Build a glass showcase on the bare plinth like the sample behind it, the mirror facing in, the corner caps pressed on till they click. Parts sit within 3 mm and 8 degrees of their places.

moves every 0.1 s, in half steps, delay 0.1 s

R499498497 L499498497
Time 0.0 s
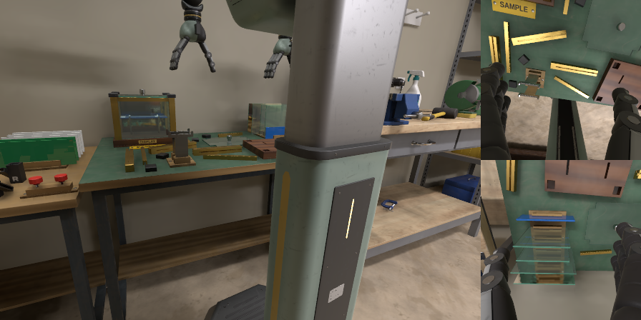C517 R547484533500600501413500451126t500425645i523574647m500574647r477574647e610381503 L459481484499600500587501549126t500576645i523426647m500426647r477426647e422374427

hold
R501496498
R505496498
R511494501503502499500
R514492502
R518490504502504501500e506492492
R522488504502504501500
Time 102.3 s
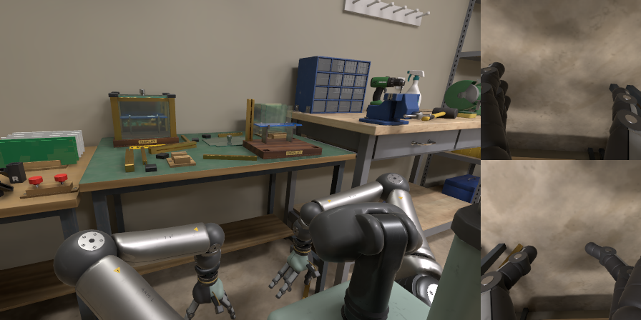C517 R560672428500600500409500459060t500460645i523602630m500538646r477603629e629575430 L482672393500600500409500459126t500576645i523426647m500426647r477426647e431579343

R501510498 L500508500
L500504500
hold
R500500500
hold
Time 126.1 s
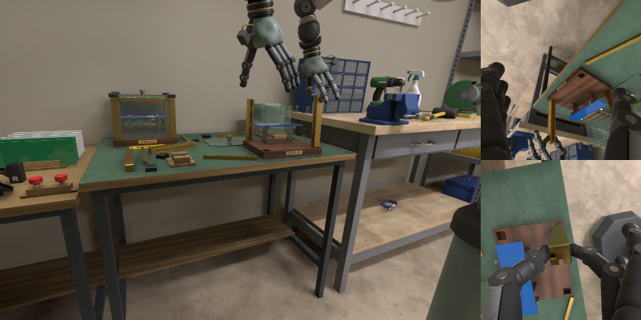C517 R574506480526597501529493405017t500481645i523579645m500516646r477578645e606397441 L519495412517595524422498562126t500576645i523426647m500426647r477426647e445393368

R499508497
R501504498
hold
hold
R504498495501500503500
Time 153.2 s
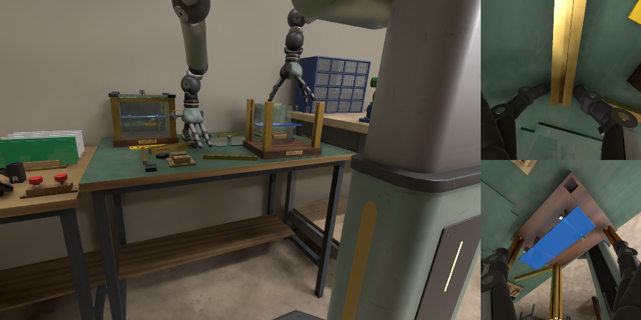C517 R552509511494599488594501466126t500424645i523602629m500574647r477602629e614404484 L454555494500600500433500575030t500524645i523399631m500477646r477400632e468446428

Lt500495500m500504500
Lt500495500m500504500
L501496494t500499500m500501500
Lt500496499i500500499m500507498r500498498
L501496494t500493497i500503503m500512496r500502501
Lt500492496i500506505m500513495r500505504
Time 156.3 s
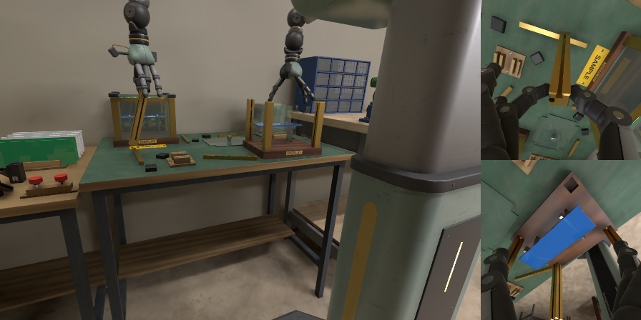C517 R552509511494599488594501466126t500424645i523602629m500574647r477602629e614404484 L419504463500600500434500575019t500518645i523423645m500482646r477422645e424407392

hold
L503496499
hold
hold
L503498499
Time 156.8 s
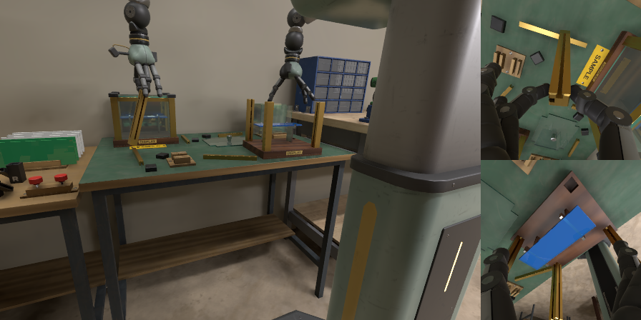C517 R552509510494599488594501466126t500424645i523602629m500574647r477602629e614404484 L419504463500600500434500575019t500518645i523423645m500482646r477422645e424407393

hold
hold
L501496498 B500500495
B500501482
B501502465
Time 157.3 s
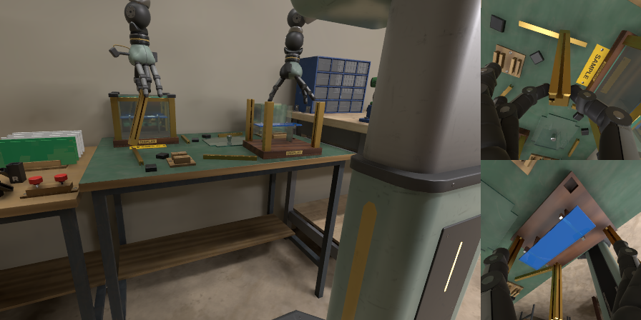C517 R553509511494599488594501465126t500424645i523602629m500574647r477602629e615404484 L420504464500600500434500575019t500518645i523423645m500482646r477422645e425407393

R504500500499500502500 L504496500500500500500 B501502450
B501502442
B501502440
B501503444
R500496496 B501502455
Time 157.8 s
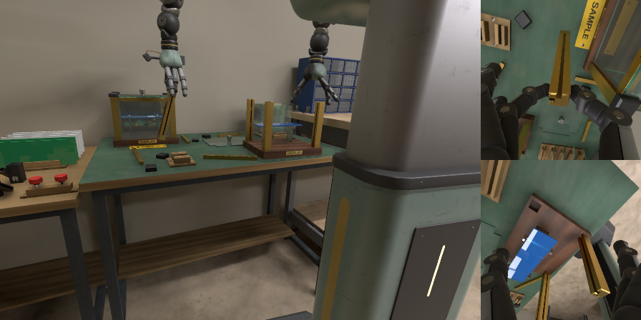C517 R580509510492599489586501449126t500424645i523602629m500574647r477602629e636404472 L441504489500600500449500586019t500518645i523423645m500482646r477422645e432407418

L498498495 B501501471
hold
hold
hold
hold
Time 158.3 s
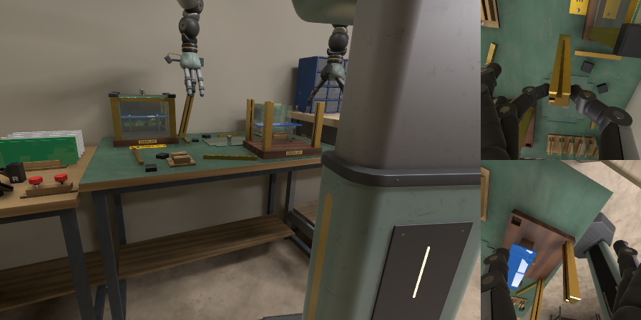C517 R593509507491599490581502441126t500424645i523603629m500574647r477602629e646404464 L453504499500600500457500590019t500518645i523423645m500482646r477422645e438407430

hold
R504498495500504500500 L504492497
R516492490501520498500 L501466498t500487495i500497499m500521491r500498499
R526484482501538498500 L501436498t500480491m500531485
R538476476503554499500 L504412497i500499500r500499500e511452496
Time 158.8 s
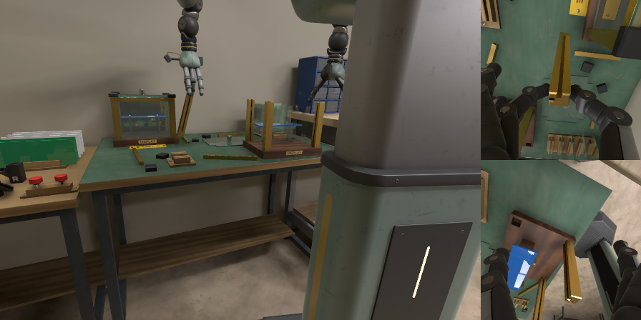C517 R594508506491599491577501436126t500424645i523603629m500574647r477602629e648404464 L452501499500600500457500590018t500518645i523422645m500482646r477422645e437406429

R544474472501562498500 L504398495t500480491e519438498
R547474471501566498500 L506392496i500502501m500530485r500501501e525432499
R546474473501566498500 L509394500e531432499
R544472472500568500500 L522400504501500498500e541430502
R542474473499566502500 L539408505500502496500e545438504
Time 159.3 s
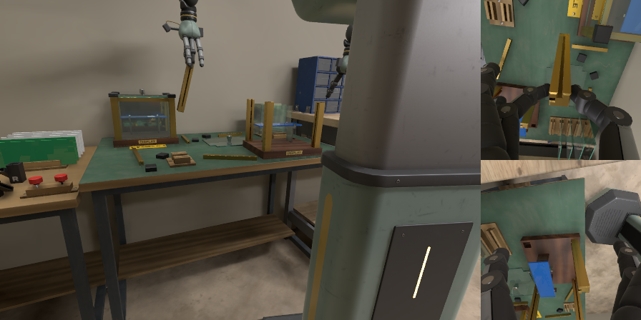C517 R606502500489599498528502404126t500424645i523603629m500574647r477602629e665404454 L453475499500600500457500590017t500518644i523421645m500483646r477421645e441389426

R538478476499556502500 L562420509501502494500e549448510
R530482483499544502500 L581438512502502492500e549460514
R517490488499524502500 L595460514502502492500
R504496495500506500500 L599476516502502492500
L601490517502502490500
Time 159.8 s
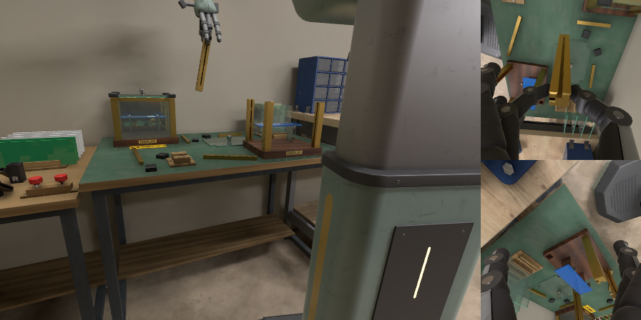C517 R615497495487599503483501401126t500424645i523603629m500574647r477602629e676405445 L472456502506600501458501591017t500518644i523422645m500483646r477422645e451376428

L601496517502502490500
L598498513502502490500
L602498513505502489500
L600498512505502489500
L602498513502504490500
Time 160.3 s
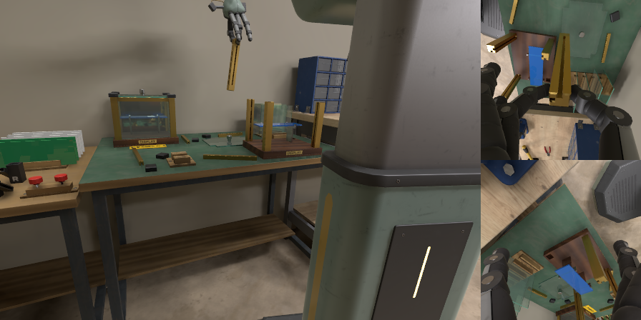C517 R614497495487599503483501401126t500424645i523603629m500574647r477602629e676405445 L500455507514599504460502592017t500518644i523422645m500483646r477422645e460378434

L601498515502504490500
L601498517502502490500e554508526
L599498516504502491500
L601498515505502489500
L602504513503502488500
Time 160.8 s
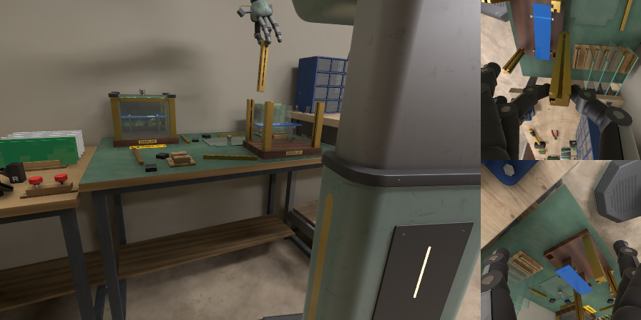C517 R615497495487599503483501401126t500424645i523603629m500574647r477602629e676405445 L525455512522597505463504593017t500518644i523422645m500483646r477422645e473380442

R497498496 L598512513502502490500
L592526515504502491500
L587542513504502491500
L569564508503502493500
L548580505503500495500
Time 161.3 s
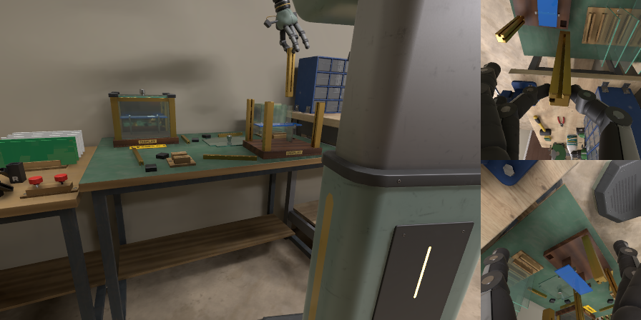C517 R615497495487599503483501401126t500424645i523603629m500574647r477602629e676405445 L556461517531595507465504594017t500518644i523422645m500483646r477422645e489388449

L529594500503500495500
L510598498
L500604496
L497600496
L497584496
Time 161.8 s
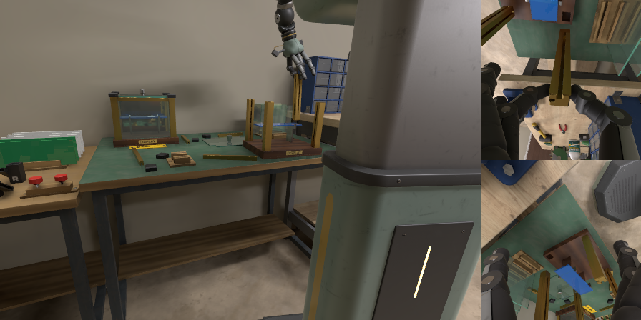C517 R614497495487599503483501401126t500424645i523603629m500574647r477602629e676405445 L564487519534594508466504594017t500518644i523422645m500483646r477422645e491404454

L498568495
L497538496
L495514496
L497502496
L497502496
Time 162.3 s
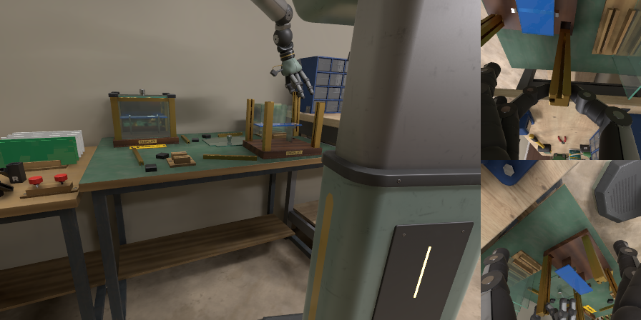C517 R615497495487599503483501401126t500424645i523603629m500574647r477602629e676405445 L564502519534593508466504594017t500518644i523422645m500483646r477422645e492413455

hold
hold
hold
hold
L497498496
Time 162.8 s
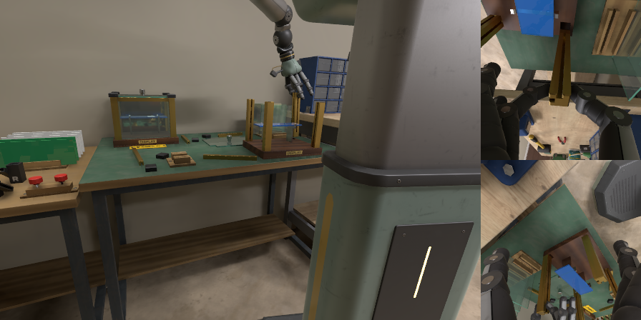C517 R615497495487599503483501401126t500424645i523603629m500574647r477602629e676405445 L564503519535593508466504594017t500518644i523422645m500483646r477422645e492414455

R495496496 L495498496
hold
hold
L497496496
hold
hold
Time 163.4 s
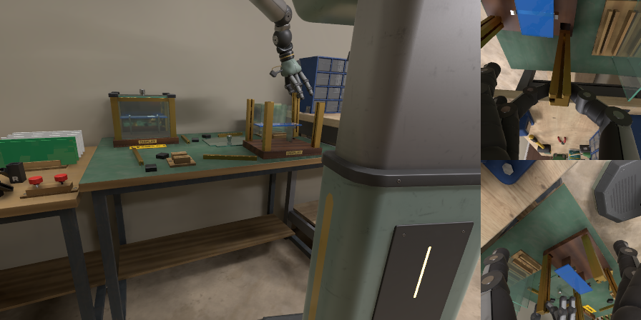C517 R614497495487599503483501401126t500424645i523603629m500574647r477602629e676405445 L563503519535593508466504594017t500518644i523422645m500483646r477422645e492414455

L494500495
L490502493
L488502492
L489502490500502500500
L490500493
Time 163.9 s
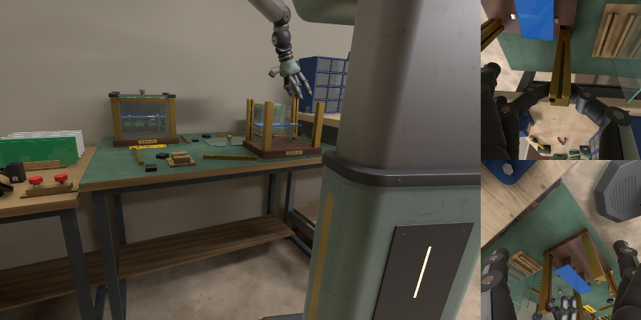C517 R614497495487599503483501401126t500424645i523603629m500574647r477602629e676405445 L562504518535593508466504594017t500518644i523422645m500483646r477422645e490414455

L492500494
L495504496
L499508497
L499510497
L497508496
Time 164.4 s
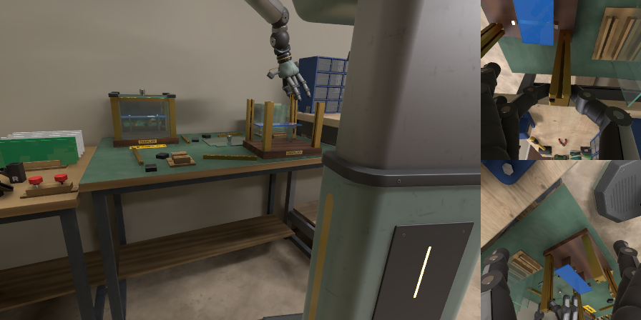C517 R614497495487599503483501401126t500424645i523603629m500574647r477602629e676405445 L561505517535594508467504594017t500518644i523422645m500483646r477422645e489415455

L497504496
hold
hold
L501498498501500503500
L505498498499500506500
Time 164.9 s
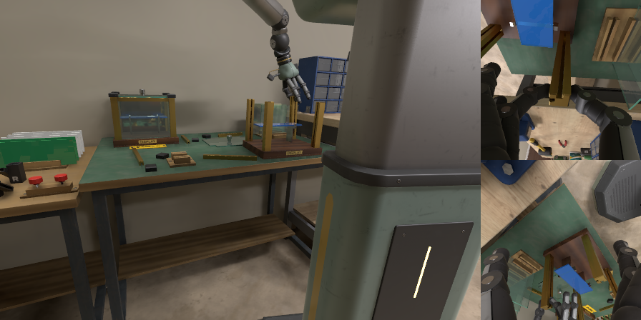C517 R614497495487599503483501401126t500424645i523603629m500574647r477602629e676405445 L561507517534594508467504594017t500518644i523422645m500483646r477422645e489416455

L507498499497500505500
L507498499497500505500
L504500500499500506500
L504500500499500506500
L504504497
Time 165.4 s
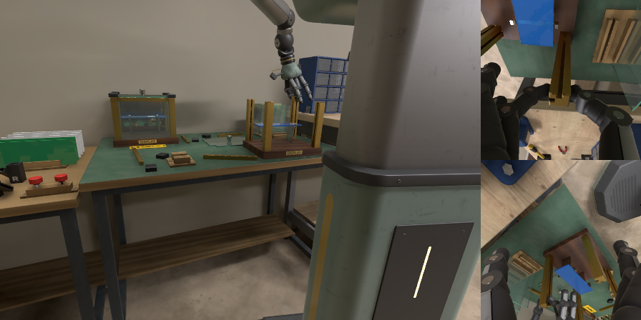C517 R614497495487599503483501401126t500424645i523603629m500574647r477602629e676405445 L563507518529595507467504594017t500518644i523422645m500483646r477422645e496415456

L502510496501502503500
L499516497499502502500
L499516497499500502500
L499510497
hold
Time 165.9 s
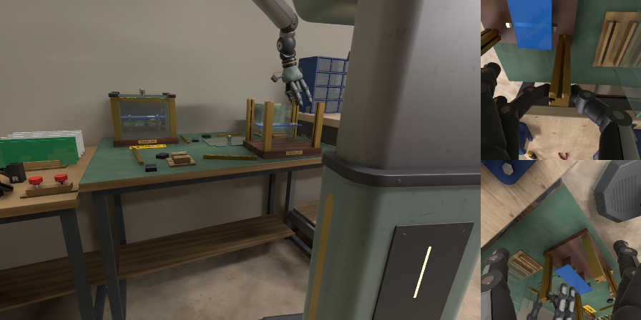C517 R614497495487599503483501401126t500424645i523603629m500574647r477602629e676405445 L564511518527596506467504594017t500518644i523422645m500483646r477422645e501417456

hold
Ri500499501r500499501
Ri500492506r500492506 L497502496
Ri500482513r500482513
Ri500476515r500476515
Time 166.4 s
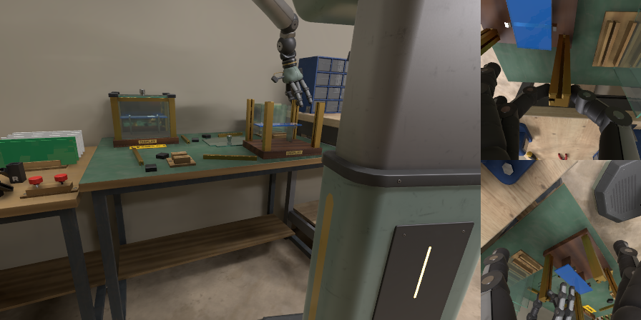C517 R614497495487599503483501401126t500424645i523598633m500574647r477598633e676405445 L564511518526596506467503594017t500517644i523422645m500483646r477422645e501417456

Ri500479512r500479512
hold
hold
hold
hold
R499496497t500504500i500496500m500497500r500496500 Lt500490497m500516494
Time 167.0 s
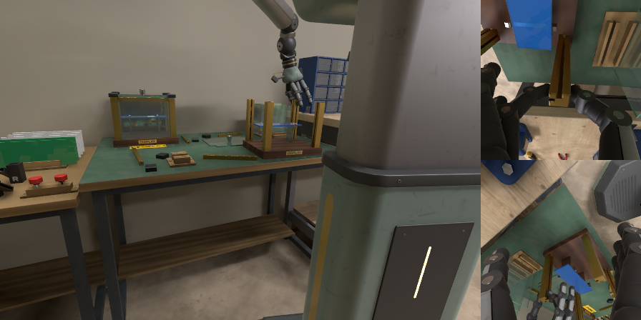C517 R614497495487599503483501401126t500424645i523575647m500574647r477575647e676405445 L564511518526596506467503594017t500517644i523422645m500483646r477422645e501417456

R499494497t500507500i500492500m500493500r500492500 L497500496t500499500m500501500
Rt500510500i500490500m500491500r500490500 Lt500501500m500499500
Rt500511499i500490499m500490499r500490499 L497500496
Rt500509499i500490499m500490499r500490499 Lt500501500
Rt500508500i500490500m500489500r500490500 Lt500501500m500500499
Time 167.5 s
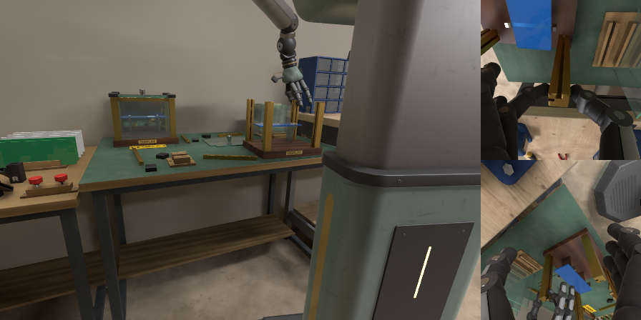C517 R614496495487599503483501401108t500436645i523562647m500562647r477562647e676405445 L564511518526596506467503594021t500519645i523422645m500480646r477422645e501417456

Rt500506500i500489500m500489500r500489500 L498496495t500505500i500498499m500496500r500498499
Rt500506500i500489500m500489500r500489500 L498492495t500509500i500487493m500493500r500487493
Rt500507500i500488500m500489500r500488500 L499474497i500486492r500486492
Rt500508500i500489500m500489500r500489500 L498454499t500505500i500484490m500497500r500484490
Rt500509500i500488500m500488500r500488500 L496446498i500487491r500487491
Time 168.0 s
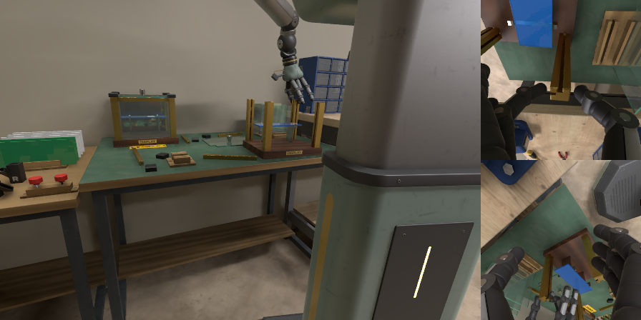C517 R614496495487599503483501401083t500445645i523546647m500546647r477546647e676405445 L564507518526596506467503594035t500527645i523410639m500474646r477410639e500416456

Rt500509500i500488500m500488500r500488500 L497452496i500490492r500490492
Rt500510500i500488500m500488500r500488500 L499470497i500494495r500494495
R496498498t500510500i500488500m500488500r500488500
Rt500510500i500488500m500488500r500488500 Li500496496r500496496
Rt500510500i500488500m500488500r500488500 Lr500497497
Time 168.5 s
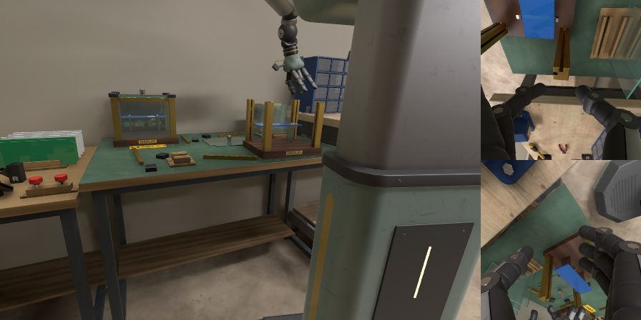C517 R614496495487599503483501401054t500457645i523528647m500529647r477528647e676405445 L564499518526596506467503594036t500528645i523400632m500474646r477400632e500410455

Rt500511500i500495500m500495500r500495500 Lr500497497
Rt500512500i500495500m500495500r500495500 Li500497498r500498498
Rt500512500i500496500m500496500r500496500
Rt500513500 Li500497497
R499498497t500503499 L497498496i500499499
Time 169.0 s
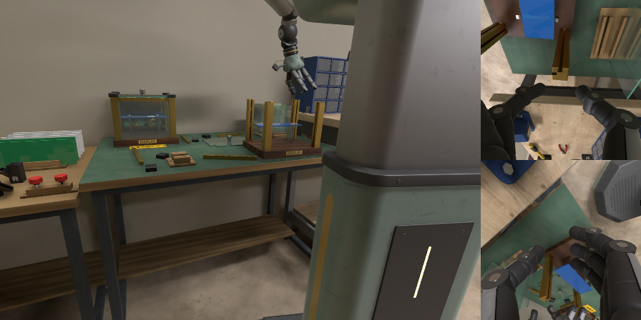C517 R614496495487599503483501401028t500472645i523518647m500519647r477518647e676405445 L564500518526596506467503594036t500528645i523398630m500474646r477401632e500410455

Rt500502500
Rt500503500 B502497506
Rt500503499i500499499m500499499r500499499 B506490518
Rt500511496i500495498m500495498r500495498 B512482533
Rt500503500i500501500m500500501r500501500 B517475546
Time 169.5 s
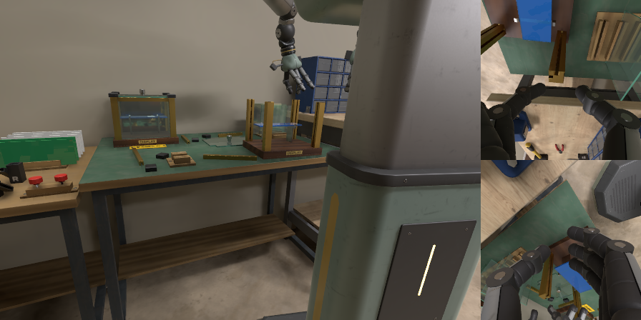C517 R611496498487599503487501401021t500478645i523516646m500516646r477516646e675405449 L560499520526596507464503593036t500528645i523398629m500474646r477401632e499410455

Rt500503499i500499500m500499500r500499500 B520470554
Rt500508498i500496499m500496499r500496499 B524464564
Rt500499501i500501501m500501500r500501501 B526462569
B527462572
Rt500496502 B527462572
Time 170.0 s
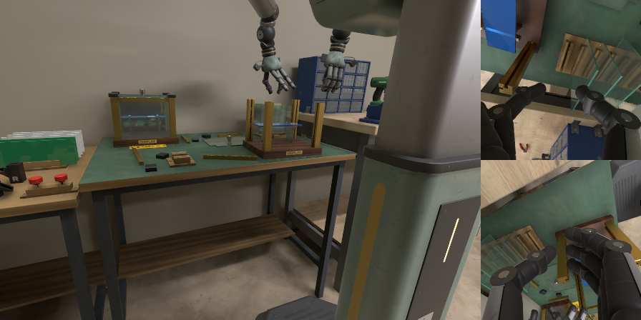C517 R594496524486599499510501400012t500485643i523514646m500514646r477514646e668405487 L539500533524596512443503582036t500528645i523398629m500474646r477401632e495410455

Ri500502500r500502500 B527462571
B524465565
B521470557
B517475546
B512481534
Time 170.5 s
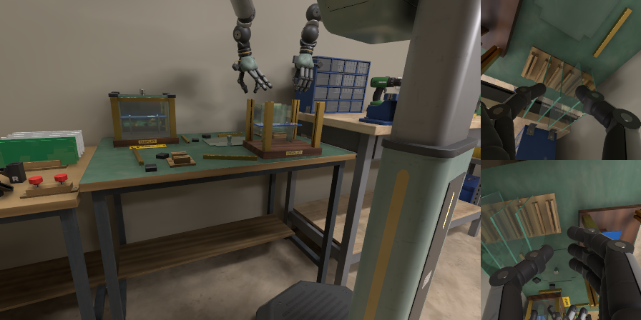C517 R568497544487599496534501406017t500482645i523517646m500516646r477517646e648405528 L513500539520596518425504566036t500528645i523398629m500474646r477401632e488410452

B508488522
B503496509
hold
hold
hold
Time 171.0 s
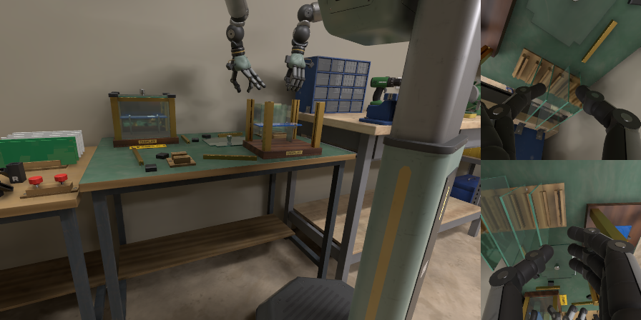C517 R562496547487599496539501408017t500482645i523517646m500516646r477517646e641405538 L507499539519596519421503562036t500528645i523398629m500474646r477401632e486410451

hold
hold
hold
hold
hold
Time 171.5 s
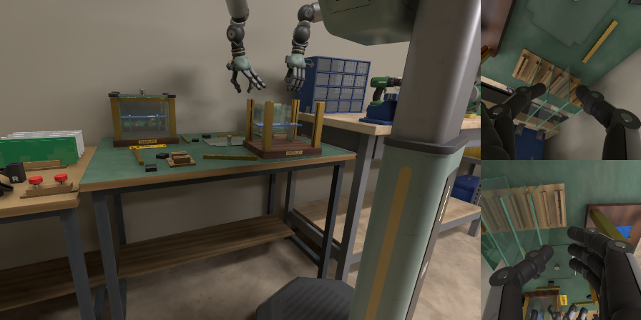C517 R562496547487599496539501408017t500482645i523517646m500516646r477517646e641405538 L507500539519596519421504562036t500528645i523398629m500474646r477401632e487410451

R483504523501500498500 L487480476500518500500t500503500m500498500
R465512554503500495500 L472462456501540503500t500506500m500494500
R450518573503498493500 L457450442501554503500t500509500m500491500
R441520583503498493500 L452444433501562503500t500511500m500489500
R440522589503500493500 L451440430502564501500t500512500m500488500
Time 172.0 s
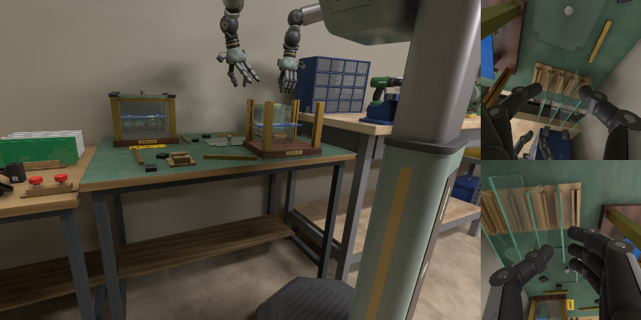C517 R554499560491600497540500408017t500482645i523517647m500516646r477517646e630405540 L500492530522597513444502583048t500534645i523398629m500468646r477401632e482403446

R445520589504500491500e375510494 L454440429501564498500t500513500m500488500
R447522588504500491500e362518483 L456438430502564496500t500513500m500488500
R448522582505500494500e359524471 L457442433504562495500t500513500m500488500
R458524564504500495500e373540464 L459452441504554495500t500513500m500488500
R470522545e400554464 L468460451503542495500t500513500m500488500
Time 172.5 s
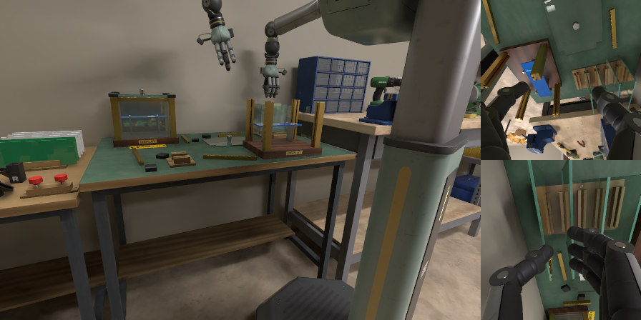C517 R539506584499600499540499408017t500482645i523517646m500516646r477517646e596409537 L488476512528596502500498600083t500551645i523398629m500450647r477401632e476387435

R485516522503500499500 L482474472502524496500t500513500m500488500
L496490489500508500500t500513500m500488500
Lt500511500m500489500
R504498495 Lt500511500m500489500
hold
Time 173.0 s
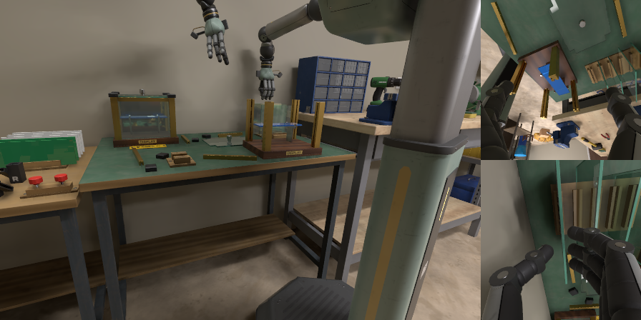C517 R536509588500600500540500408017t500482645i523517646m500516646r477517646e583416532 L485472507530595498515497599119t500568645i523398629m500431647r477401632e476381431

Lt500506499
hold
R503498493 L502502496
Lt500501500
hold
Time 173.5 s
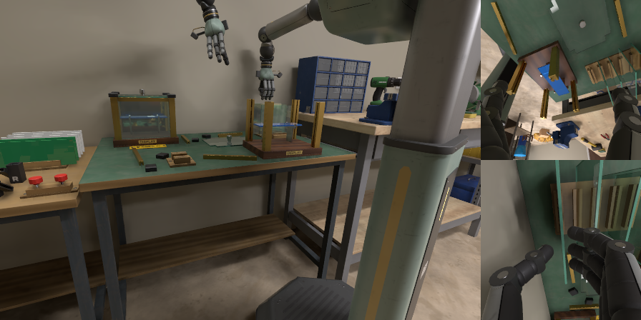C517 R536509588500600500540500408017t500482645i523517646m500516646r477517646e584415532 L485472507530595498515498599126t500576645i523398629m500426647r477401632e476382432

hold
R503498495 L499498497
R503506493
R505520494501500498500
R507532494
R504538495
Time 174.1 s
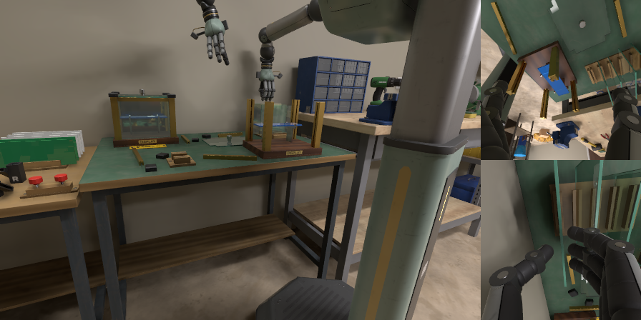C517 R536512588500600500540500408017t500482645i523517646m500516646r477517646e584417532 L484472507530595498515498599126t500576645i523398629m500426647r477401632e476382432

R504538495502500501500
R503534495e486544491 Lr500496496
R503526495e483540490
R503514493
hold
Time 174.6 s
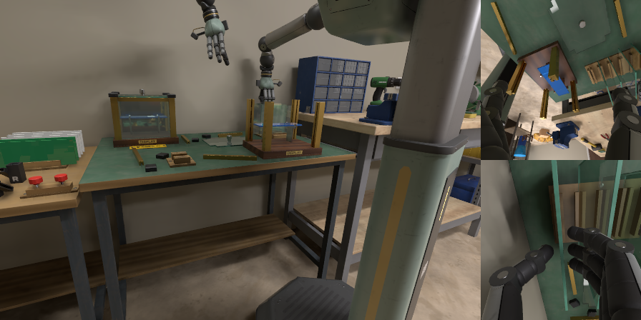C517 R537522588500600500540500408017t500482645i523517646m500516646r477517646e582425532 L485472507530595498515498599126t500576645i523398629m500426647r477401632e476382432

hold
hold
hold
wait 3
R505498494t500503500i500497500m500497500r500497500
R505500494t500505500i500495500m500495500r500495500
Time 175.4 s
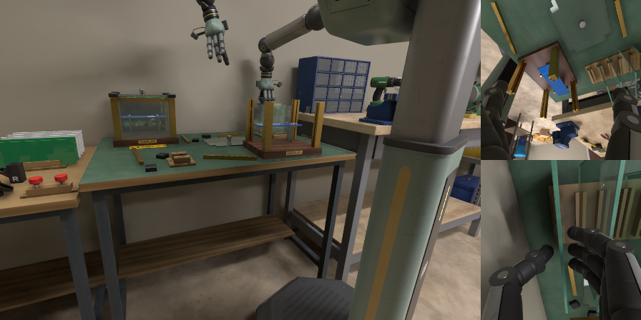C517 R537522588500600501540501408017t500482645i523517646m500516646r477517646e582425532 L484472507530595498515498599126t500576645i523398629m500426647r477401632e476382432

hold
Rt500505500i500495500m500495500r500495500
Rt500505500i500495500m500495500r500495500
Rt500505500i500495500m500495500r500495500
Rt500505500i500495500m500495500r500495500
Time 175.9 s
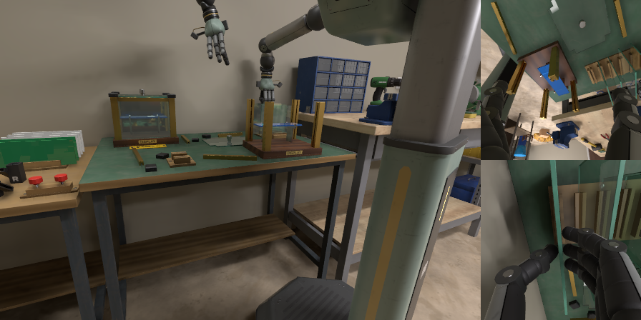C517 R537522588500600501540501408004t500488645i523510647m500510647r477510647e583425532 L484472507530595498515498599126t500576645i523398629m500426647r477401632e476382432

Rt500501500i500495500m500495500r500495500
Rt500512494i500494497m500494497r500494497
R503498495t500525485i500488493m500488493r500488493
R503494495t500534476i500483490m500483490r500484490
R503470495t500532478
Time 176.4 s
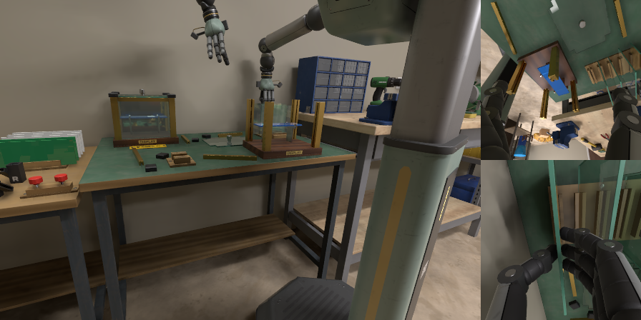C517 R537522588500600501540500408000t500491644i523507646m500507646r477507646e583425532 L484472507530595498515498599126t500576645i523398629m500426647r477401632e476382432

R503440495r500483492
R503416495
R503402495
R503392495
R502392490
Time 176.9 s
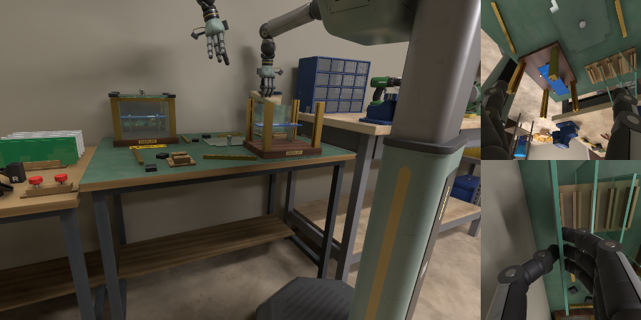C517 R537506588500600501540501408000t500492644i523507646m500507646r477507646e586414533 L485472508530595498515498599126t500576645i523398629m500426647r477401632e476382432

R503392479
R504400464498502499500e511432490
R503416437496502498500e531428490
R504436411496502498500e545436495
R505458396496502500500e548448496
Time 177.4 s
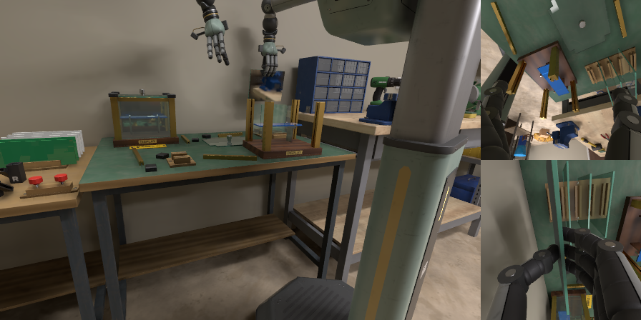C517 R537478578500600500539500408000t500492644i523507646m500507646r477507646e593395532 L484472508530595498515498599126t500576645i523398629m500426647r477401632e476382432

R505470392496502500500e542458496
R503478391494502499500e531470495
R500478392494502499500e524470491
R500478394494502499500e518474491
R500476392e514482493
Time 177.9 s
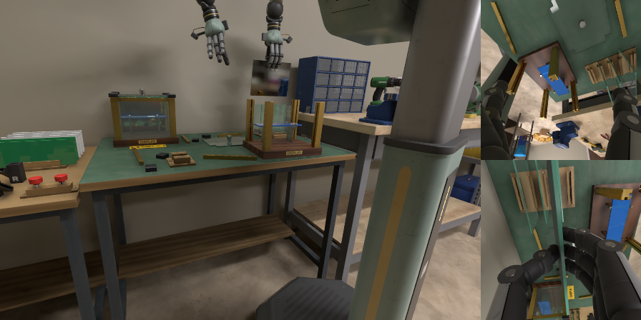C517 R538471550500600496538496407000t500492644i523507646m500507646r477507646e607383531 L485472508530595498515498599126t500576645i523398629m500426647r477401632e476382432

R500476389495502502500e511476490
R501476390493502501500e508470484
R501476390e500478487
R501478396496502500500e496490494
R500488416496502500500e493496497
